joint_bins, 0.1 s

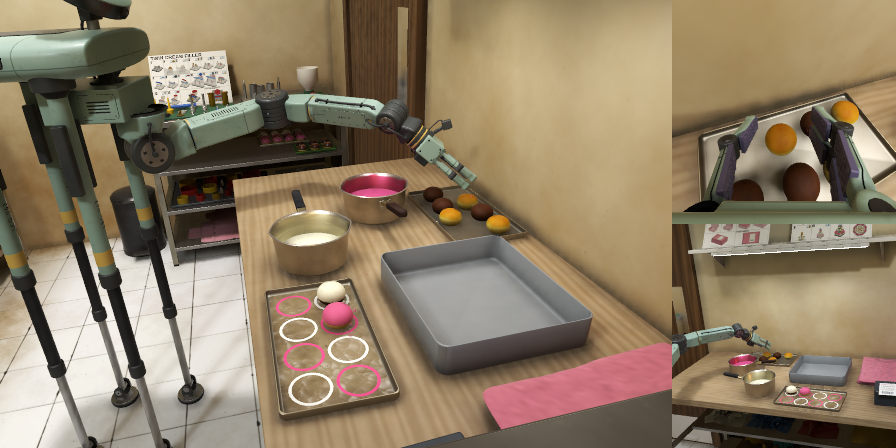R joints -35 99 96 65 -80 -41 144, 1055 -16 92, 76 -16 -63, -12 -99 11, 67. Torso joints 596. Base. Camera 780 -1249 556, -5 90 -43, 100 3 -5

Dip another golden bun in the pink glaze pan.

128 128 128 128 128 128 128 142 128 128 128 128
